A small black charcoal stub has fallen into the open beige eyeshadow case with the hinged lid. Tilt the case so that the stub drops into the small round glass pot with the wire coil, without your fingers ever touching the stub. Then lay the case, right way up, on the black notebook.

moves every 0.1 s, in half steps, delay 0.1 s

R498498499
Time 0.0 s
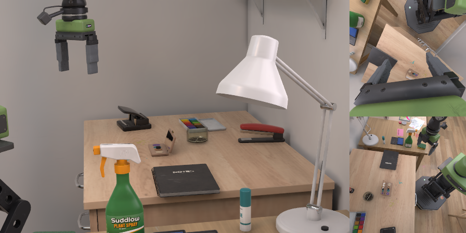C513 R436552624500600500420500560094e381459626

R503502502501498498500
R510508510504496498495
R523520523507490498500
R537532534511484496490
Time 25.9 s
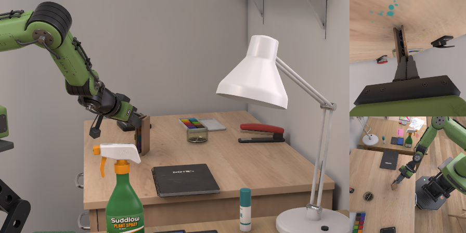C513 R469600675545554571419491558006e426520595

R501502498500494500500
hold
hold
hold
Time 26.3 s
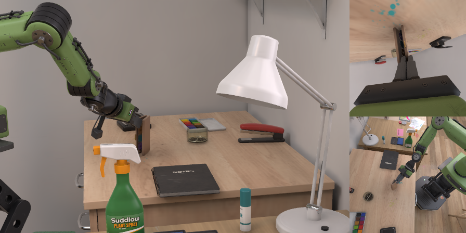C513 R470600675543554573417491556006e426520594

hold
hold
hold
hold
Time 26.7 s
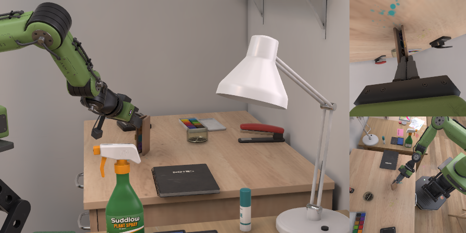C513 R470600675543554573417491556006e426520594

R500500497
hold
R500498497
hold
R500496500
R499494502
R498492499
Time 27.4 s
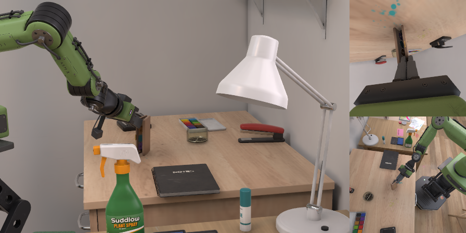C513 R470600675543554572418491556006e426520594

R498490499
R498490499
hold
R497494500
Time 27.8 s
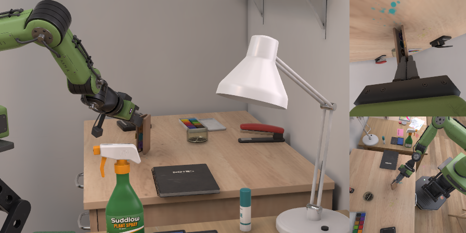C513 R470599675543554572418491556006e426519595

hold
R498496499
hold
hold
hold
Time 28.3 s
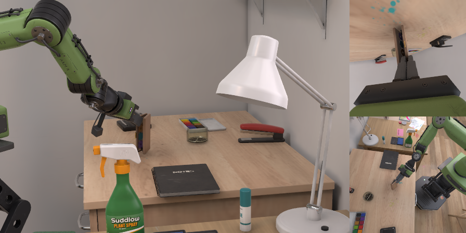C513 R470599675543554572418491556006e426518595

R500494503498500499500
R504490508497502498500
R509486515496504495500
R513482520498506493500e505492519
R518476526495508491500e506488528
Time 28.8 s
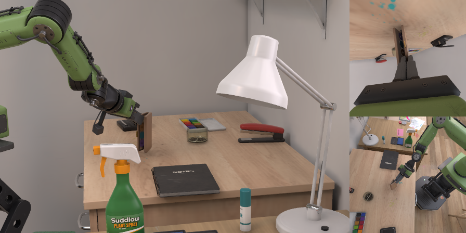C513 R471598676545555571418493557006e426517597

R524474531493510490500
R531470542491514488500
R539470545490516487500
R545468553490518487500
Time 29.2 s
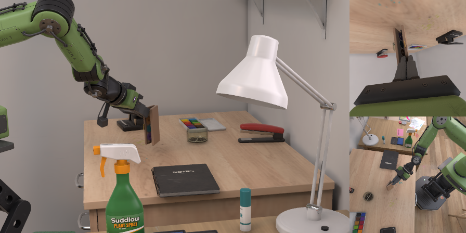C513 R476593683553554565422501563006e428513604

R551470555493520487500
R556474555493520490500
R557480554495520491500e507506583
R557484551495520494500e506516578
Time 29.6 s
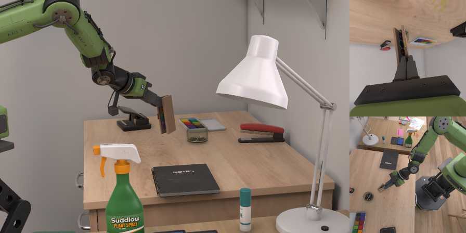C513 R487588694565553554431511572006e429509621

R555490547496520495500
R550494541497518498500
R543498536498516499500
R534500528500512500500
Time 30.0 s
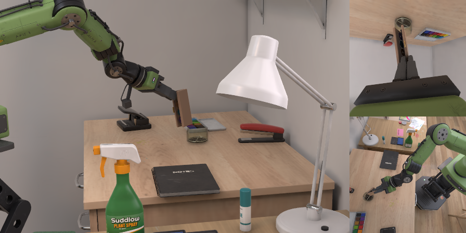C513 R498586704574552543442516580006e430513636

R527500521501510498500
R519500512
R511498509500504500500
hold
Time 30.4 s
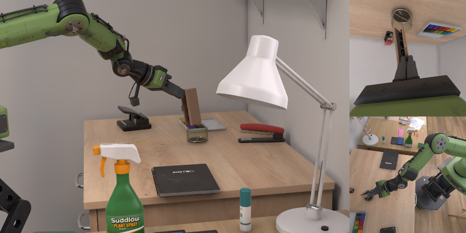C513 R505586709577551538448516584006e430517645

hold
R498498499
hold
hold
R500496497502502501500
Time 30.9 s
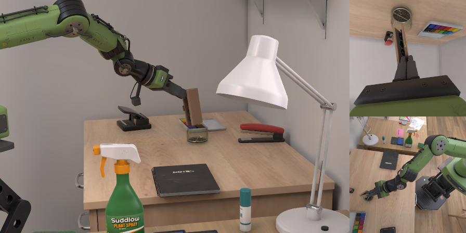C513 R505587710577552537449516584006e429518646

R502496497505506504500
R508494493510510510500
R510494490513514515500
R514492485518518519500
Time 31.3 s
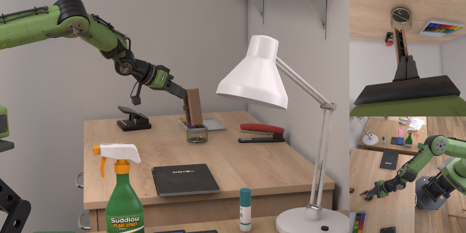C513 R506586710577553536451511587006e429519646

R515492484521520521500
R516492482524520521500
R515494481524520521500
R513498480525520520500
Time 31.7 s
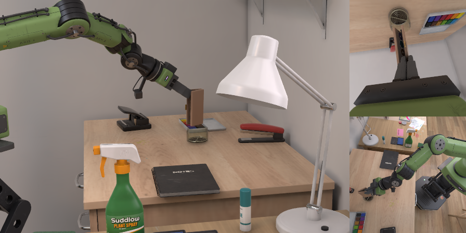C513 R510585707573559534463492593006e430519644

R511496479527520518500
R511498476527520518500e507516475
R508498476528520516500e510518475
R505500476528522516500e506518472
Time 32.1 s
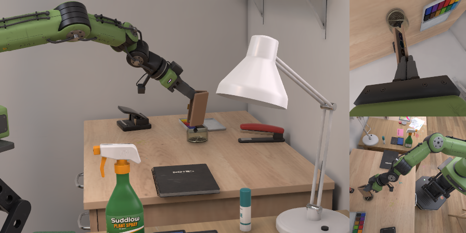C513 R513585703569563535479471593006e431522641

R504500478529520515500e506514472
R501504476529520515500e506512469
R500504477529518512500e507514468
R499502479527518511500e504514465
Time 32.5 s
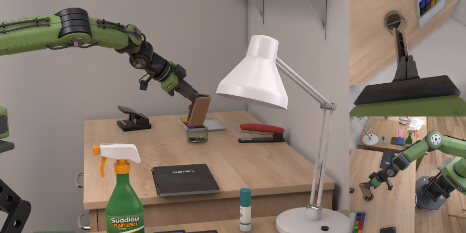C513 R514587698567564538497451587006e433525634

R497506478525518510500e504518465
R495506481525518507500e502520464
R493508482525516507500e502524464
R492510484525516507500
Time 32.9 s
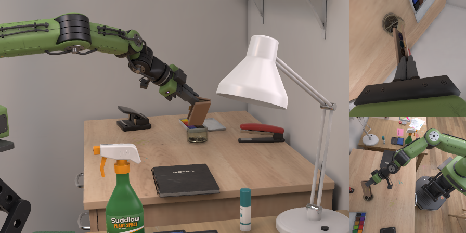C513 R514588694568561541512436576006e433528627

R493506482526516505500
R491510483526516505500
R489512484525516504500
R489512489525516504500
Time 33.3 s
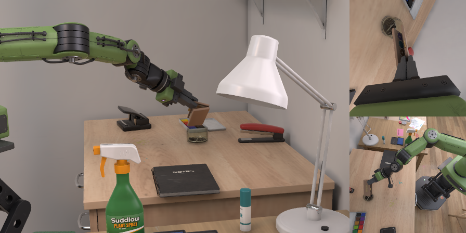C513 R513590690570556543523424561006e433533619

R489512489526516502500
R489512489524516501500
R489510489520512500500
R490506493514508501500
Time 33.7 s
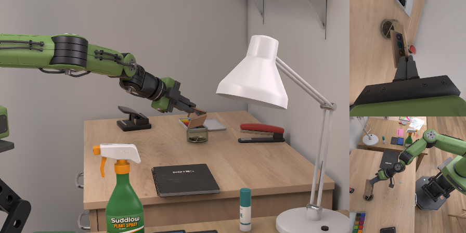C513 R511594688574550544531416544006e433539613

R494502495510506500500
R496500499
hold
hold
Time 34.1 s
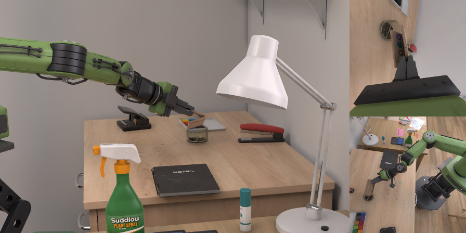C513 R510595687576547545533413536006e432543611

R498496499500502503500
R498492499504506505500
R497486500508512509500
R496484502513516513500
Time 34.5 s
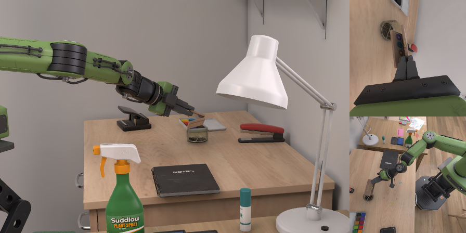C513 R510595687576548544536413534006e432542611

R496482502518520519500
R497480500521524521500
R498476496521526521500
R497478490523524520500e500504507
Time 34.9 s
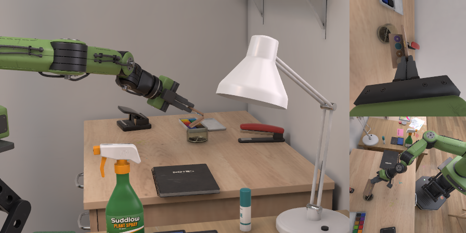C513 R510592687575553539550415518006e433541613

R495482481525524520500e499506489
R493488470525522520500e496508479
R492488461525522520500
R491494453524522521500
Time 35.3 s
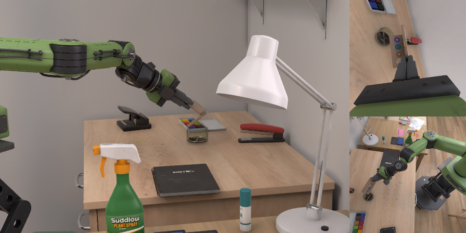C513 R509589684574557536563422495006e432541612

R489494449521522521500
R490494444520522523500
R489494439516524525500
R489496436515524527500
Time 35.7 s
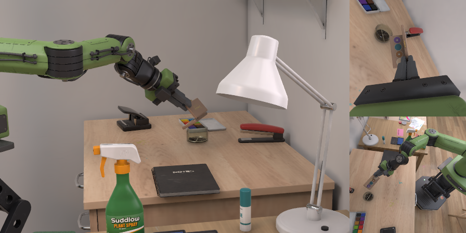C513 R508588674570563534571435473006e431541605

R490500434515524527500
R491506433516524528500
R491508430516522528500e491500473
R489510429518522526500e489506471
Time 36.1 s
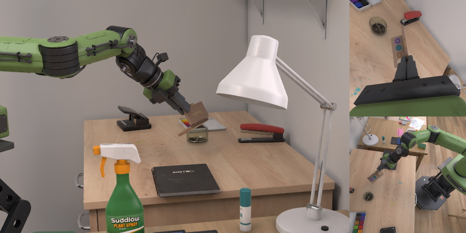C513 R506589660562572530576454454006e429539600

R487514425518524526500
R487516425519524525500
R489516423520524523500
R487518422521524521500
